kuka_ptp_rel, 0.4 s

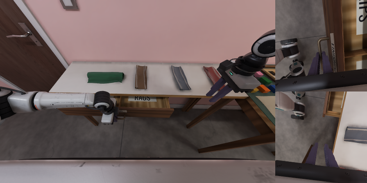R joints 92 74 -88 112 92 -93 -51, 403 -365 901, 0 0 -100, 100 -2 0, 24. L joints 67 40 -100 114 -121 74 -11, 369 144 698, 7 -1 -100, 100 -2 7, 10. Torso joints 314. Base. Head 0 52. Camera 146 0 1276, 61 0 -79, 0 -100 0

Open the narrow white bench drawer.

L: PTP_REL {A1 -1.49, A2 1.38, A3 -0.71, A4 5.11, A5 -0.24, A6 1.83, A7 3.32}
L: GRIP(0.0)
